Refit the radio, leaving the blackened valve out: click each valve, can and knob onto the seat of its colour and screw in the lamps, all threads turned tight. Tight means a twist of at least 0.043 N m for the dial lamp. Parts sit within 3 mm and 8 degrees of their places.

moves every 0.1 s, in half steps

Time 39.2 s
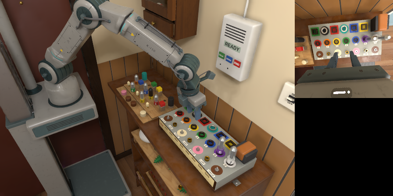C537 R535649415518598510547500412038e453550434

R435522610498500507500
R440524612498500507500
R445524612497500508500
R447524614497500508500
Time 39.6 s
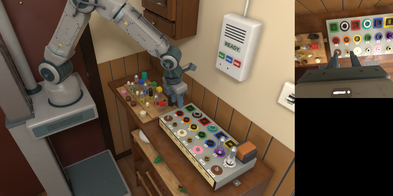C537 R523653439513599507547500412038e447541447

R447524614498500507500
R448524615497500506500
R449524614497498506500
R448524615498498507500
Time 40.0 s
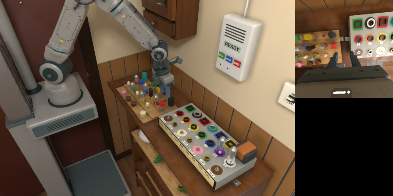C537 R511659463509599505548500412038e444537459

R448524612498500507500
R448524612497500506500
R448524615497500506500
R448526615498500507500
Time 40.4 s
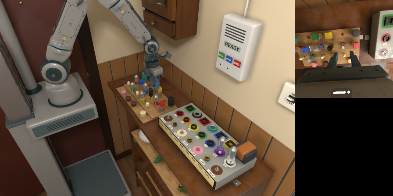C537 R500664488505600502548500412038e442536472

R448528612498500507500
R448532609498500507500
R455530596497500506500
R469528567497500506500
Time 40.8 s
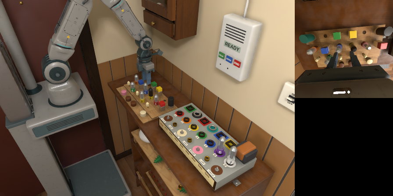C537 R489670510500600500548499412038e443539486

R484522536
R494512514
hold
hold
